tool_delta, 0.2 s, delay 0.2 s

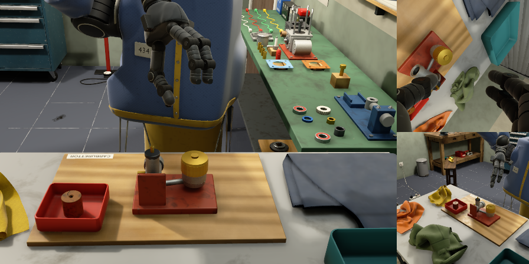R -19 322 755, 32 71 -63, 59 -67 -45, 85, tips 0 -54 176, 15 53 178, -15 53 178. Camera 563, 2 49 87, 100 -3 0

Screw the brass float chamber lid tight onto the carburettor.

done
